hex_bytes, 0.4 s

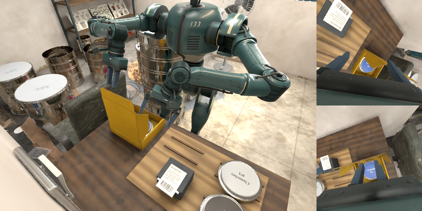R -215 416 621, -25 92 -31, -76 1 65, 29. L -25 476 467, -42 91 -6, -89 -39 24, 110. Base. Camera 763, -2 66 75, 100 3 0

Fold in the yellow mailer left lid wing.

87D7F485A83582C722BB68028037FC800800800000800800800
